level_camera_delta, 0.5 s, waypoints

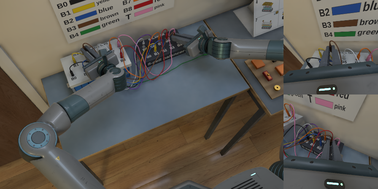R 128 983 777, -60 51 62, 72 0 69, 9. L -258 922 669, -57 34 75, 80 0 61, 9. Base. Camera 1101, -2 89 45, 100 3 0

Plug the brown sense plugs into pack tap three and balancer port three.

R500524500500500500491 L499524500500500500491 B500500500
